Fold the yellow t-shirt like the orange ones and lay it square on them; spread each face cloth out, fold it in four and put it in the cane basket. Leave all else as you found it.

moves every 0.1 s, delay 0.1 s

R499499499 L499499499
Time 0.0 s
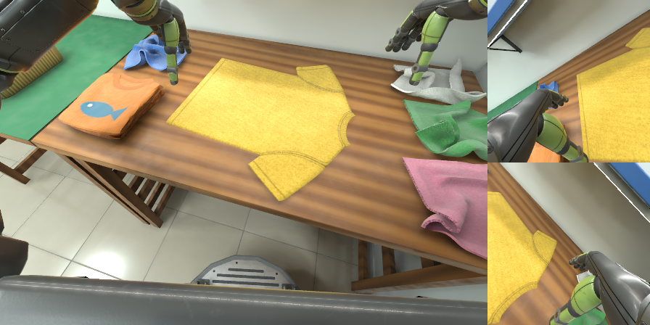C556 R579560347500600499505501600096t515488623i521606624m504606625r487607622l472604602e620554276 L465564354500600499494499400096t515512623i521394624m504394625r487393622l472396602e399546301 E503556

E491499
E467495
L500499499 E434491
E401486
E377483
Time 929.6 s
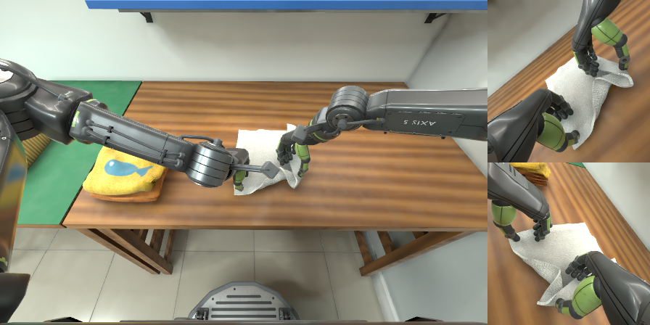C552 R533615333505597474444524580050t515514624i521579625m504579625r488580622l473582609e608541290 L498619325510599498481500402030t515476624i521430625m504431625r488430622l473428609e417543306 E500552

R511499489
R511499489
R511499489
R511499490e509499489
R511499490e508498489
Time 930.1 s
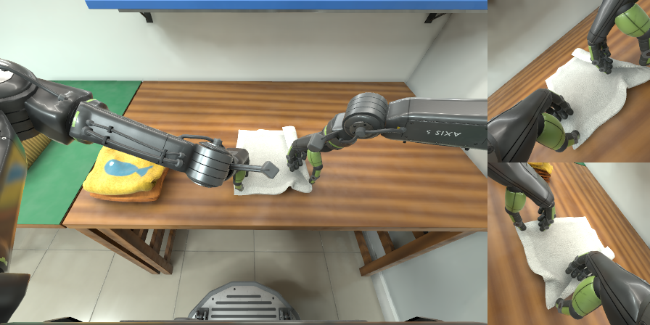C552 R540616328505596474444524580050t515514624i521579625m504579625r488580622l473582609e614542284 L498619325510599498481500402030t515476624i521430625m504431625r488430622l473428609e417543306 E500552

R511498490
R511499489
R511499490
R510499490
R510499489
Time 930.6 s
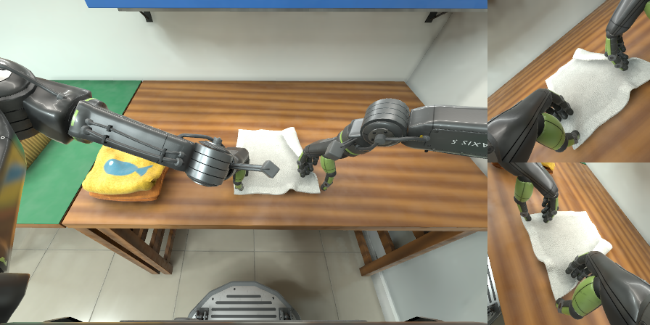C552 R546615323505597474444524580050t515514624i521579625m504579625r488580622l473582609e619542277 L498618325510599498481500402030t515476624i521430625m504431625r488430622l473428609e417543306 E500552

R511499489
R511499490
R511499489
R510499490
R508498492
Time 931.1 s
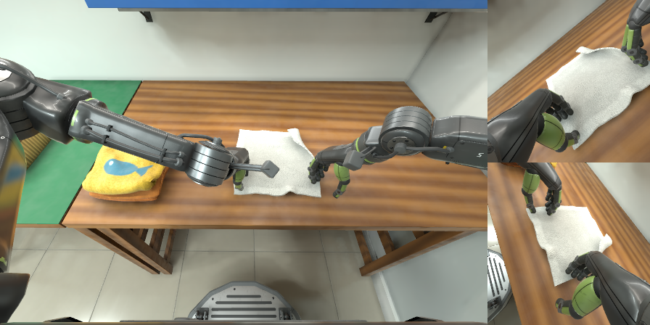C552 R552615317505596474444524580050t515514624i521579625m504579625r488580622l473582609e624543269 L498618325510599498481500402030t515476624i521430625m504431625r488430622l473428609e416543306 E500552

R505498494
R503499496
R501499497
R500499498
hold
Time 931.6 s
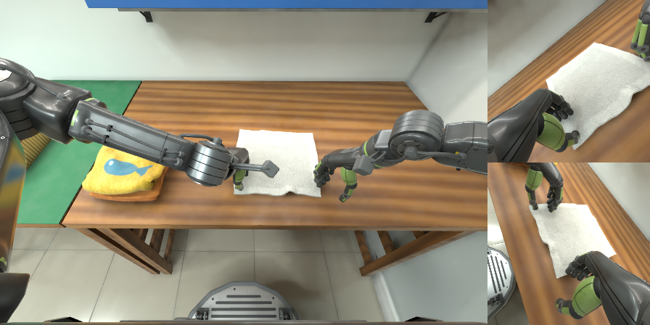C552 R555615315505596474444524579050t515514624i521579625m504579625r488580622l473582609e626545265 L498618325510599498481500402030t515476624i521430625m504431625r488430622l473428609e416543306 E500552

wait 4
R498498499
hold
hold
hold
R499496500502502501500t500506500i500490500m500490500r500495500l499494500 Lm500500499
R499493501504505502500
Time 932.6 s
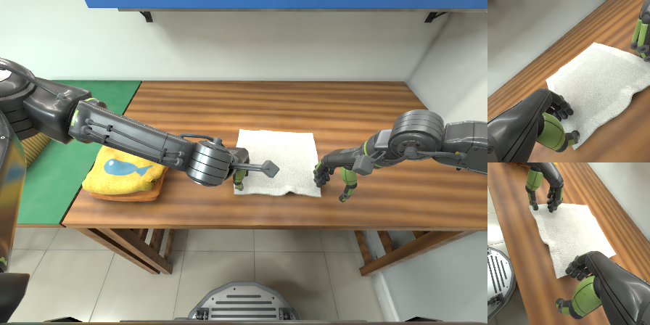C552 R554614315505597474445524580049t515514624i521579625m504579625r488580622l473582609e626545264 L498618325510599498481500402030t515476624i521430625m504431625r488430622l473428609e416543306 E500552

R499491501505508503500i500496500m500495500r500495500l500495500
R498491502506510503500t500504500i500498500m500498500r500495500l500494500 Lt500500499m500500501
R496494503506511503500r500495500
R494498503506512503500t500503500l500497500
R493500503506513502500t500503500i500499500m500499500 L500501499i500501500r500503500l500504500
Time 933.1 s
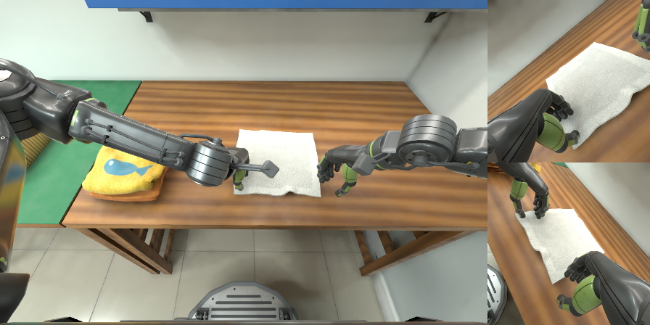C552 R553611317497599483456514589034t515521624i521570625m504570625r488572622l472573609e628546261 L498618325510599498481500402030t515476624i521430625m504431625r488430622l473428609e416543306 E500552

R491500503505513502500t501514497i500493499m500496499 Lt500493499i500504499m500501499r500505500l500505500
R489501503505513501500t500504500i500498500m500499500e496498512 Lt501486497i500507498m500503499
R488502504505513501500t501513497i500493499m500496499e492499517 Lt502483496i500509498m500504499
R487503504504512501500t499494502i500504501m500502501e490500520 Lt501489498i500506499r500502500l500502500
R487503503503511501500 Lt500498500i500502500m500502500r500503500l500503500
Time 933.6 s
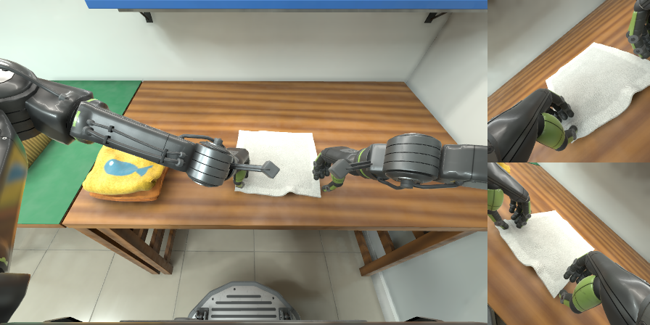C552 R549612319491599495479503598021t516531623i521565625m504568625r488570622l472572609e626546265 L499619325510599498481500402014t516464621i521437624m504433624r488435622l473433609e417543307 E500552

R490501502502509501500 Lt499504502i500499501r500504500l500504500
R493501501501506500500 Lt499506502m500501501
R496501500 L499500498t499506502i500498501r500503500l500502500
Lt500505502l500502500
Lr500502500
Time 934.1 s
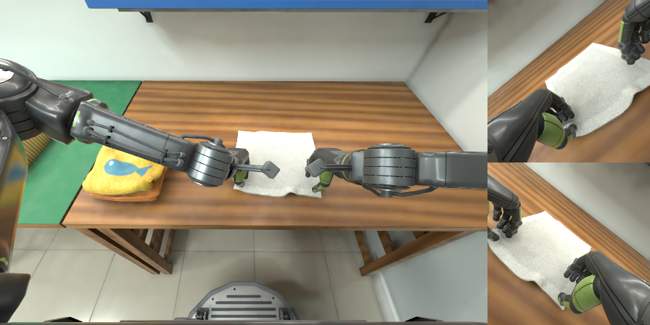C552 R544614321490599499492500600029t515525625i521569626m504569626r488570622l472572609e622547273 L499619325510599498481500402013t515465622i521439624m504436624r488438622l473437609e417543306 E500552

Lr500502500
Lt500502501m500500501
Ll500501500
R499502500
R499506500 Lr500502499
R499509500
R499509500
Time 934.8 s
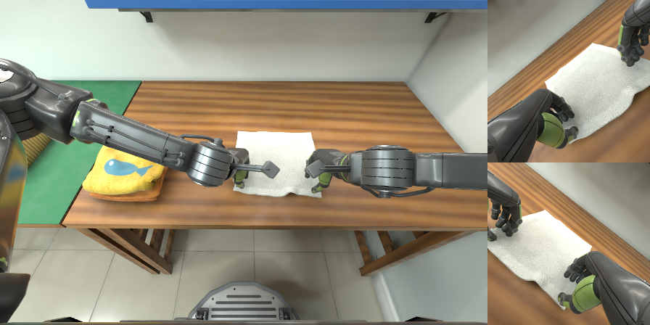C552 R544616321490599499492500600029t515525625i521569626m504569626r488570622l472572609e622547273 L499619325510599498481500402017t515469624i521438625m504436625r488440622l473439609e417543306 E500552

R499508499 Lr500501500l499501500
R498507499
R498506499
R499505499 L499500499
R499504499
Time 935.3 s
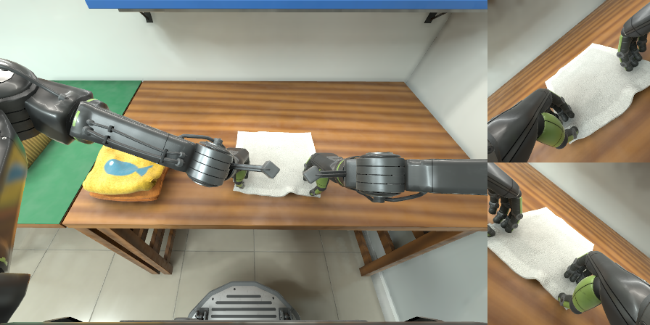C552 R544619322490599500492499600029t515524625i521569626m504568625r488570622l472572609e621549275 L499619325510599498481500402017t515469624i521438625m504436625r488442621l472440609e417543307 E500552

R499503499m501501501 L499501499m500501500
hold
R499502498t501500499i501500500m501502501
Rm500502501
Rm500502501
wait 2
Rm500503501
hold
Rt500500501i499501500
R499502499m499503502
Rt500504501i500495500m499498502r500495500l500495500 Lt500497499i500502500m500501500
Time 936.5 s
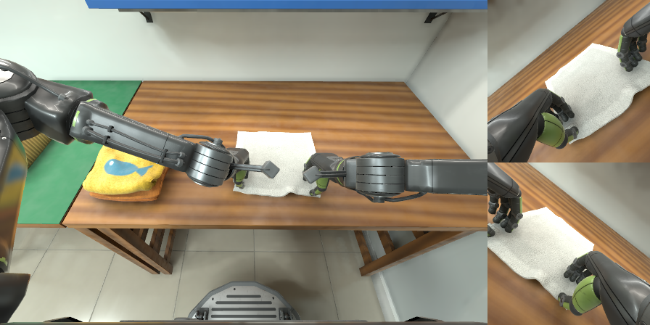C552 R544619322490599500492499600029t515524624i521569625m504569625r488570622l472572609e621549275 L499619325510599498481500402017t515469624i521438625m504436625r488442621l472440609e417543307 E500552

Rt500505500m500497501 Lt501485495i500508498m500505499
Rt500506500i500494500m500495500r500494500l500495500 Lt503472488i499515495m500508497
Rt500506500i500494500m500494500r500494500l500495500 L499502499t504466482i499519492m500511496r500501500
Rt500505500i500494500r500494500l500495500 Ll500501500
Rt500506500i500494500m500496501r500494500l500495500 Lt504472485i500517493m501507498r500502500l500502500
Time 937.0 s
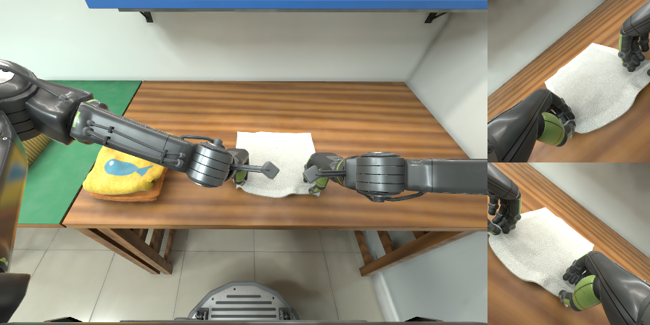C552 R544619322490599500492499600017t515530625i521562626m504563625r488563622l472565609e621549275 L499619325510599498481500402000t516458621i520443623m504443623r488443621l472440609e417543307 E500552

R500502498t500506499i500494499m500496500r500494500l500495500 Li500518493
Rt500506499i500494499m500495500r500494499l500495500 L500501500t504471484i499519492m501508497r500502500l500503500
Rt500506500i500494500m500496501r500494499l500495500 Lt503471483i498520492m500508497r500502500
Rm500496501r500494500l500495500 Lt504470483i499521492m500508497r500502501l500502500
Rt500505500i500494500m500496501r500495500l500495500 L499502499l500502500
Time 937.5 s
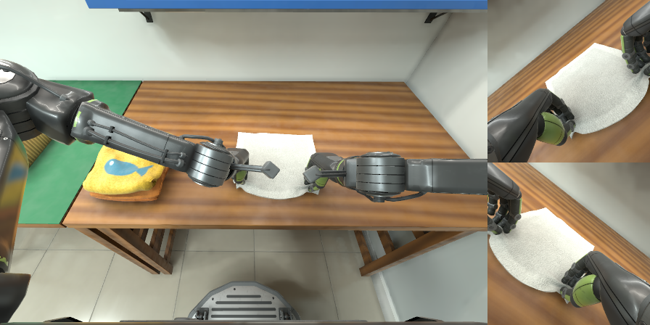C552 R544619322490599500492499600004t515536625i521554626m504556625r488554621l472557609e621549275 L499619325510599498481500402000t516457621i520442624m504444623r488446621l472444609e417543307 E500552

R500503498t500508499i500493498m500495500r500495500l500495500 Lt503469482i498521491m501509497r500502500
Rt500504499m500497500r500496500l500495500 Lt503468482i497522491l500502500
Rt501521493i498489496m500495498r500497500l500496500 L499501498t502468481r500502500
R500503498t504536484i497481492m501491495 Lt502467481i495522490m500508496l500502500
Rt506546474i497474487m501488493 L499502499t503466480i497523489r500502500
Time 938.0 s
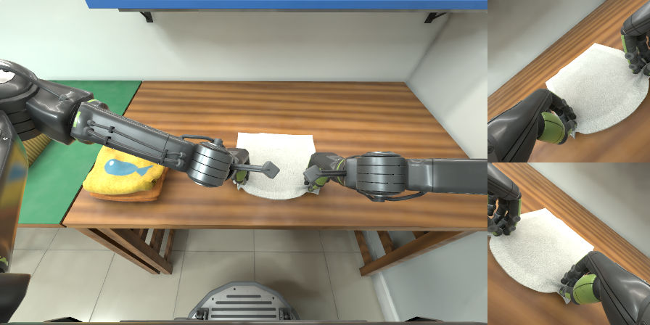C552 R544619322490599500492499600001t515536626i521553626m504553626r488548622l472550609e622549274 L499619325510599498481500402000t518458622i522443625m505447623r488449621l472446609e417543307 E500552

L499502499
Rt506545474 Lm500508496l500501500
R500502499 Li498524489
hold
Rm501488494
R500503499
Ri497473487
Rt507545474
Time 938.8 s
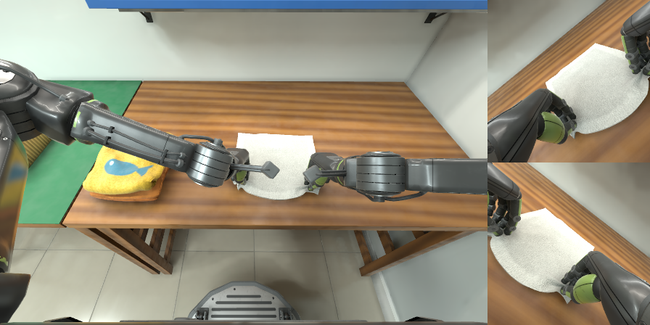C552 R544619322490599500492500600000t514538625i521554627m502552625r488547622l472549609e622549275 L499619325510599498481500402000t518457622i522443626m504447623r488451621l472448610e417543307 E500552

hold
R501502499
hold
R500503499
hold
R500502499
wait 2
R501500501 L499499501
R501496503 L499495503
R502492505 L499491506
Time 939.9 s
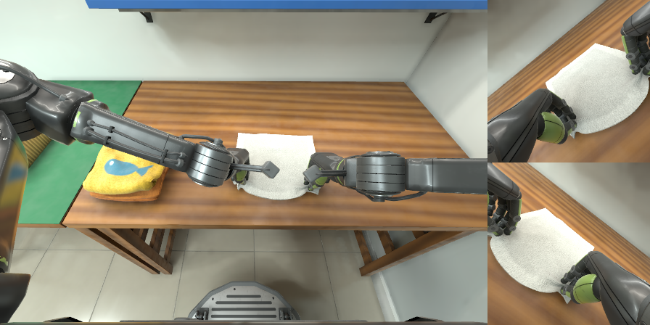C552 R544619322490599499492500600000t515538625i522553627m501551625r488547622l472549609e622549275 L499619325510599498481500402000t518457622i522443626m504447623r488451621l472448610e417543307 E500552

R502488507 L499487507t503466480m501509496
R502486508 L499486508
R502486509 L499486509i497524489l500501500
R501487509 L500486510
R501487509 L500487510t503465480
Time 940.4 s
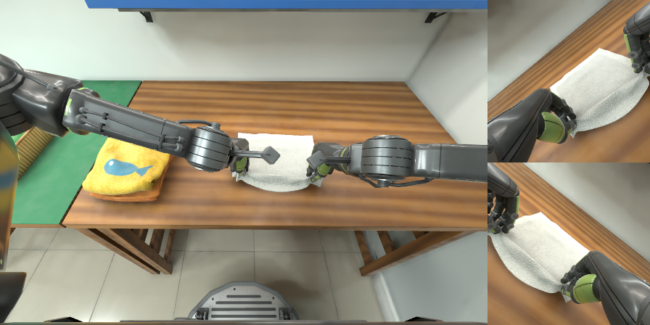C552 R545613326490599499492500600000t514539625i522553627m501551625r488547622l472549609e622547273 L499613329510599498481500402000t518457623i522443626m504448624r488451621l472448610e416539305 E500552

R501487509 L499488510i498525489r500501500
R502487510 L499488510
R501488511 L500488510e503492499
R501489511 L500489511t504465479i499526488e502491499
R501489511 L499489512
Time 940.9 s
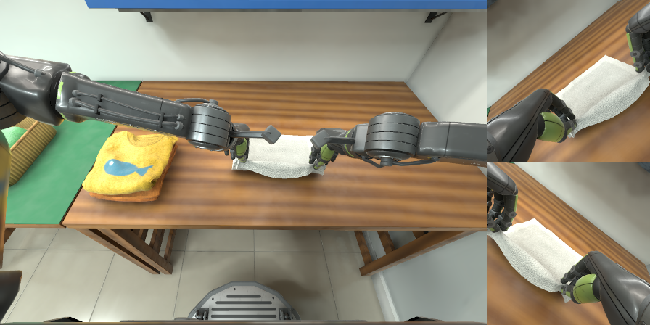C552 R546607332490599499492500600000t514539625i522553627m501551625r488547622l472549609e621544274 L499607335510599497481499402000t517457623i520443626m504447624r488451621l472449610e415536305 E500552

R501489511 L499490511l500501500
R501490512 L499490511
R501490512 L500490512
R501491511 L500491512
R501493509 L500493510
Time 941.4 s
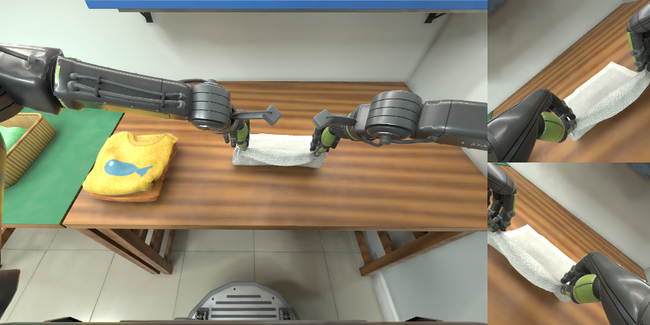C552 R547602339490599499492500600000t514539625i522553627m501551625r488547622l472549609e620541275 L499602342510599497481499402000t518457623i521443626m504447624r488451621l472450610e416533304 E500552

R501495507 L499495507
R500496505 L499496504
L499497502
hold
hold
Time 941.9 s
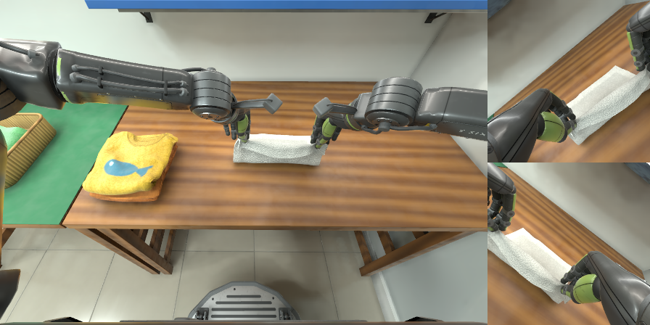C552 R548600342490599499492500600000t514539625i522553627m501551625r488547622l472549609e619541276 L500600346510599497481499402000t518457623i521443626m504447624r488451621l472450610e417533304 E500552

hold
hold
R500500502 L499500502
R500501506499501500500 L499502505
R500502510 L499504509499499500500
R500504512499500500500 L499505511
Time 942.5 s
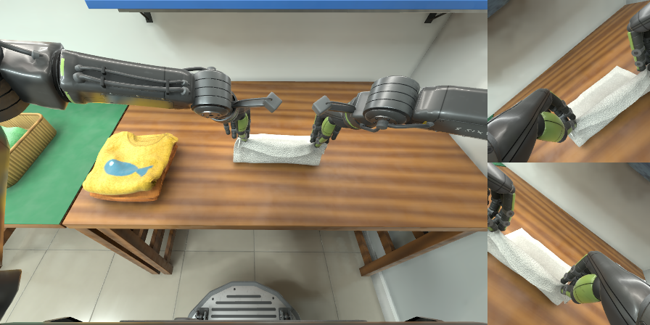C552 R548601344490599498493501600000t514539625i522553627m501551625r488547622l472549609e618541277 L500601348510599497481499402000t518457623i521443626m504447624r488451621l472450610e417533305 E500552

R500505511 L500506511499500501500
R500506510499500499500e492498509 L500507510499500501500
R500507509498500499500 L500507509499500500500e505502502
R500507509 L499507507499500500500
R500508508499500500500 L499507507499500500500
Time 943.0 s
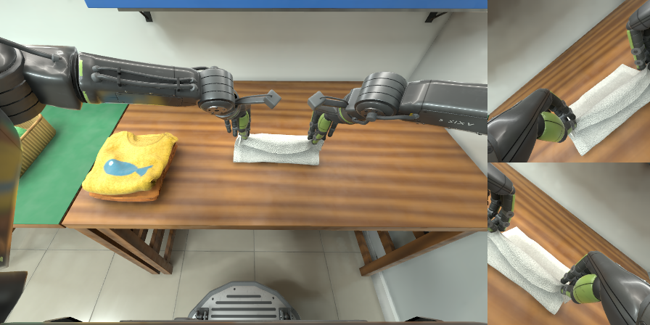C552 R548605350490599495493504600000t514539625i522553627m501551625r488547622l472549609e615540281 L500605353509599495481497402000t518457623i521443626m504447624r488451621l472450610e420536306 E500552

R500510507 L499510506
R500511506499500500500 L500511506499500500500
R500511505499500500500 L500511505
R500510504499500500500 L500511504499500500500
R500509503499500499500 L499510502
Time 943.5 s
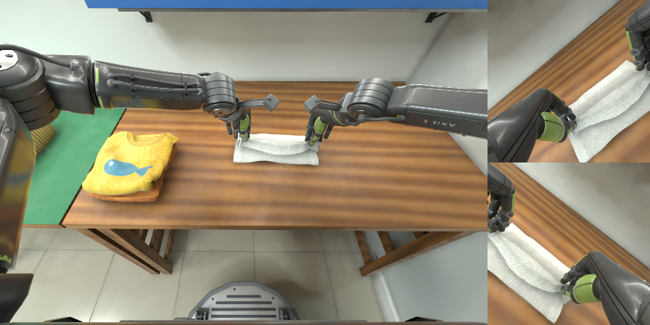C552 R548611354490599493493506600000t514539625i522553627m501551625r488547622l472549609e613543284 L500611357509599493481494402000t518457623i521443626m504447624r488451621l472450610e422539307 E500552

R499507502 L499507501
R499505501 L499504501500500500500
R500502500500500500500 L499502500
hold
hold
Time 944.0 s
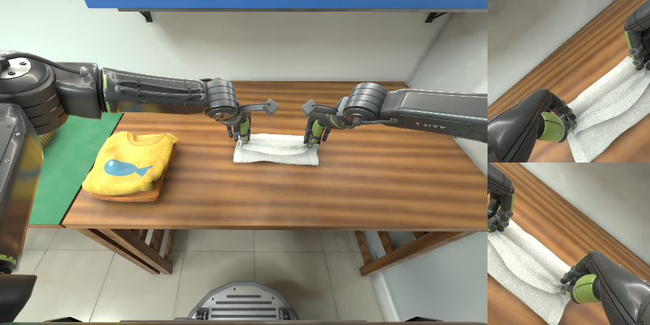C552 R549614355490599492493507599000t514539625i522553627m501551625r488547622l472549609e612544286 L500614358509599492481494402000t518457623i521443626m504447624r488451621l472450610e423542308 E500552

R499498499
Rt506544475 Lt503466480i498525488l500499500
Rt504529486i498486494m503498498r499509502l497508502 Lt501480490i499513494m500500499r499491502l498492502
Rt501496498i499510500m502517501r499524502l498521503 Lt498510501i500490500m500482502r498478502l497476502
Rt501473499i499528499m501528501r498531500l499531501 Lt497533502i499477499m500470501r499467501l500468500
Rt500467500i499530499m501529500r500528498l502525499 Lt497537501i499478499m500473500r501477499
Rt500473500i499523498r501516498 Lt499527500i500480499m500484499l502487498
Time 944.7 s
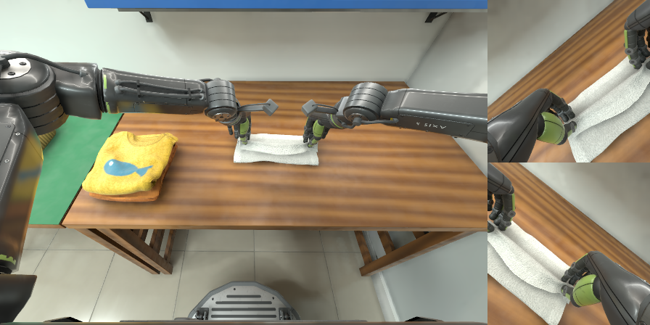C552 R549614355490599492493507599015t515534624i522563627m503567626r486568624l469569612e612544286 L500614358509599492481494402018t516466624i521434626m504431626r486431623l470428612e423542308 E500552

Rt500489499i499508499m501507499r502508499l502509498 Lt500509499i500491500r501494499l501494498
Rt500498500
Rr500501500
hold
hold
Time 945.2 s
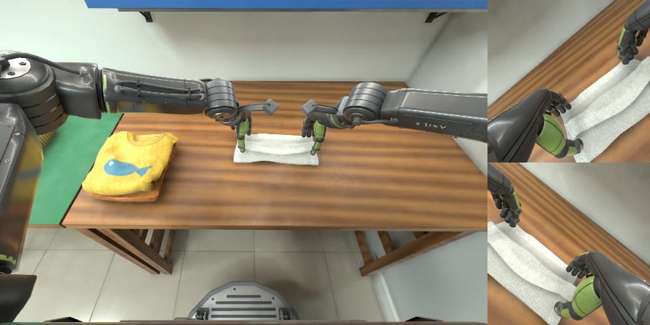C552 R549614355490599492493507599060t515509625i521584625m504584625r487585622l472587609e612544286 L500614358509599492481494402061t515491624i521415626m504415625r488416622l472413609e423542308 E500552

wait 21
R499499498502499501500 L499499499502501499500
R498499498505499502500 L499499498504502498500
R498499498507498502500 L500499498506503497500
R498498498509498502500 L501499498508504496500
R498499498510498503500 L501499498509504496500
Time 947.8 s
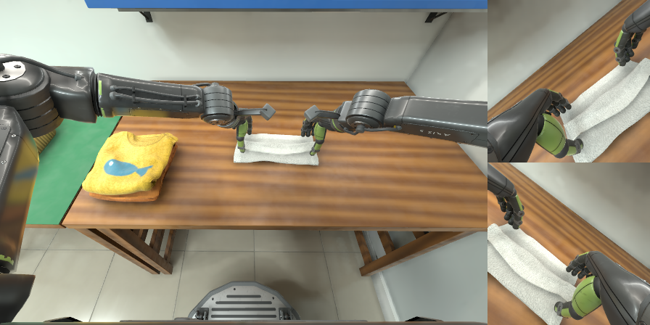C552 R548614355488599500490499599060t515509625i521584625m504584625r487585622l472587609e614545284 L501614358512599498478501403061t515491624i521415626m504415625r488416622l472413609e421543307 E500552

R498499499511498503500 L501499498510503496500
R497499500511499502500 L502498500511501496500e495508499
R497498502511500501500 L502498502511500497500
R497497506510500501500 L502498506510500497500
R498497511508500501500 L503498510508500497500
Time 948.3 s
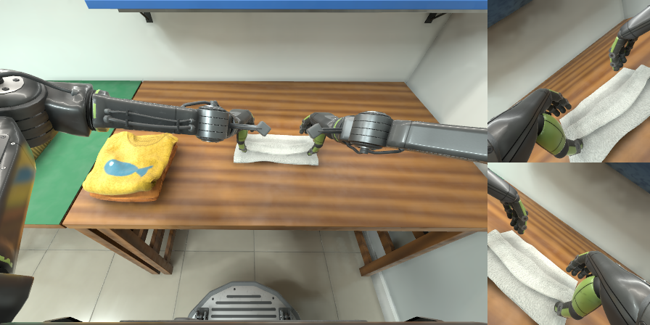C552 R547614357484597520488478597060t515509625i521584625m504584625r487585622l472587609e617551280 L502614359518597517475521406061t515491624i521415626m504415625r488416622l472413609e417547307 E500552

R499498514505500501500 L502498514
R499499514 L502499514
R499498514 L501498514501500500500
R500498514 L501498514
R500498514 L500499514e507497502
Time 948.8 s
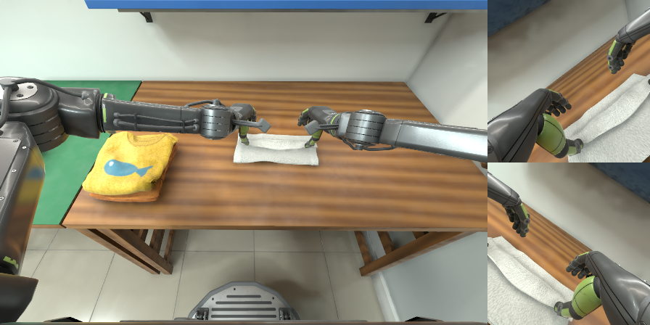C552 R547614365483595525489473596060t515509625i521584625m504584625r487585622l472587609e616553282 L504613367520595523476527407061t515491624i521415626m504415625r488416622l472413609e418550307 E500552

R499499514e493497509 L501499514
R500499515e493497509 L500498514500500500500
R500498515e493497509 L500498515
R500499515e492498509 L500499515
R500498516 L500499516
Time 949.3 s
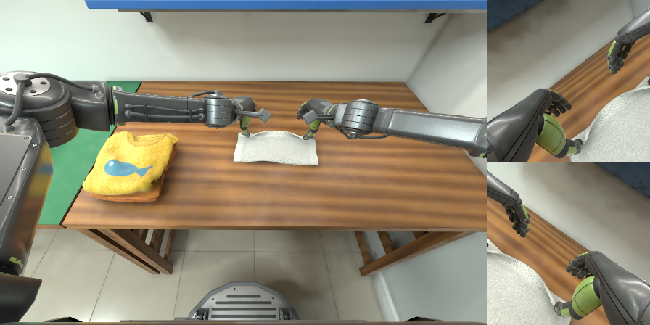C552 R547614373483595525489473596060t515509625i521584625m504584625r487585622l472587609e612552286 L505614376520595522475527407061t515491624i521415626m504415625r488416622l472413609e423549309 E500552

R501498514 L500499514
R500497511t500501500 L500497511
R500494507500500500500 L500493507500500500500
R500490503 L500490504499500500500
R499486502499500500500 L499487502
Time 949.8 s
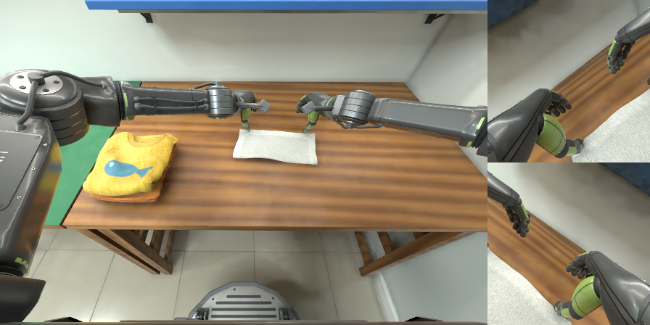C552 R548613379483595525489473596060t515509625i521584625m504584625r487585622l472587609e609551290 L505613382520595522475526407061t515491624i521415626m504415625r488416622l472413609e427549309 E500552

R499485501498500499500 L499485501499500501500
R499487500498500499500 L499487500498500501500
R499490499 L499491499
L499494499
hold
